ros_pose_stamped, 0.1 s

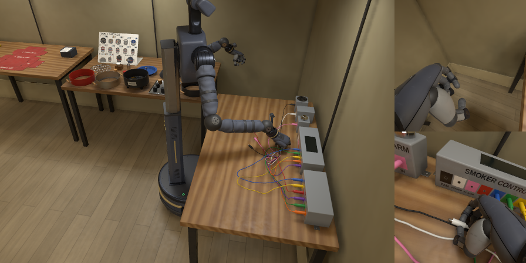R 513 -417 848, 15 31 -94, 90 -44 0, 0, tips 17 36 107, 19 57 106, 7 44 63, -10 41 57, -21 41 51. L 441 350 1024, 14 -31 -94, -91 -42 0, 12, tips 17 -27 107, 17 -66 108, 6 -44 74, -10 -40 66, -21 -39 60. Base. Camera -182 -1757 2032, 11 79 -60, 99 -14 -1
right_pose: {position: {x: 0.5134, y: -0.4168, z: 0.8485}, orientation: {x: -0.835, y: -0.522, z: -0.148, w: 0.094}}
right_gripper: {position: 0.0000}
right_thumb: {thumb_x: 0.0166, thumb_y: 0.0358, thumb_z: 0.1065}
right_index: {index_x: 0.0187, index_y: 0.0573, index_z: 0.1061}
right_middle: {middle_x: 0.0067, middle_y: 0.0443, middle_z: 0.0635}
right_ring: {ring_x: -0.0096, ring_y: 0.0413, ring_z: 0.0569}
right_little: {little_x: -0.0214, little_y: 0.0407, little_z: 0.0515}
left_pose: {position: {x: 0.4414, y: 0.3498, z: 1.0242}, orientation: {x: 0.831, y: -0.528, z: 0.145, w: 0.095}}
left_gripper: {position: 0.0124}
left_thumb: {thumb_x: 0.0170, thumb_y: -0.0274, thumb_z: 0.1066}
left_index: {index_x: 0.0173, index_y: -0.0662, index_z: 0.1076}
left_middle: {middle_x: 0.0061, middle_y: -0.0436, middle_z: 0.0738}
left_ring: {ring_x: -0.0096, ring_y: -0.0402, ring_z: 0.0658}
left_little: {little_x: -0.0211, little_y: -0.0387, little_z: 0.0597}
base: {forward: 0.0000, left: 0.0000, turn_left: 0.000}

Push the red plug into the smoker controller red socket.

right_pose: {position: {x: 0.5134, y: -0.4168, z: 0.8543}, orientation: {x: -0.835, y: -0.522, z: -0.148, w: 0.093}}
right_thumb: {thumb_x: 0.0187, thumb_y: 0.0477, thumb_z: 0.0995}
right_index: {index_x: 0.0206, index_y: 0.0487, index_z: 0.1024}
right_middle: {middle_x: 0.0067, middle_y: 0.0445, middle_z: 0.0627}
right_ring: {ring_x: -0.0106, ring_y: 0.0423, ring_z: 0.0559}
right_little: {little_x: -0.0210, little_y: 0.0407, little_z: 0.0514}
left_pose: {position: {x: 0.4414, y: 0.3500, z: 1.0242}, orientation: {x: 0.831, y: -0.528, z: 0.145, w: 0.095}}
left_index: {index_x: 0.0173, index_y: -0.0658, index_z: 0.1076}
left_middle: {middle_x: 0.0065, middle_y: -0.0439, middle_z: 0.0740}
left_ring: {ring_x: -0.0097, ring_y: -0.0402, ring_z: 0.0658}
left_little: {little_x: -0.0209, little_y: -0.0387, little_z: 0.0597}
base: {forward: 0.0002, left: 0.0000, turn_left: 0.000}
